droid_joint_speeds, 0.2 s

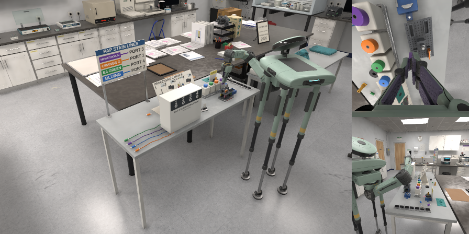R joints -16 117 -65 103 119 -103 19, 333 420 1066, 3 9 -100, -94 -33 -5, 5. Torso joints 599. Base. Camera -1585 1237 2023, 82 -16 -55, -20 -98 -1

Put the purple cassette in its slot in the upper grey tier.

[-0.55, -0.11, -0.29, -0.40, 0.00, -0.12, -0.49, 1.00, 0.000, 0.000, 0.000, 0.00]
